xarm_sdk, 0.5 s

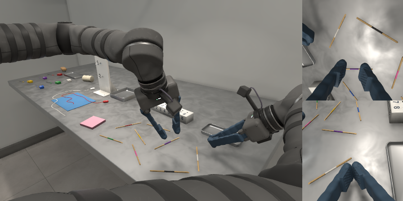R 644 -67 44, -20 74 -64, 97 26 0, 0. L 525 6 104, 35 6 -93, -83 48 -28, 24. Camera 189 -329 399, 58 71 -39, 76 -65 -5
right.set_servo_cartesian([644.4, -67.1, 43.9, -179.9, -50.0, 104.8])
right.set_gripper_position(0)
left.set_servo_cartesian([524.5, 6.3, 103.6, -163.3, 12.5, -116.1])
left.set_gripper_position(161)

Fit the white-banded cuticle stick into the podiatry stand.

right.set_servo_cartesian([645.5, -66.8, 43.6, -180.1, -50.0, 105.0])
left.set_servo_cartesian([554.0, -63.6, 64.5, -165.8, 27.7, -128.3])
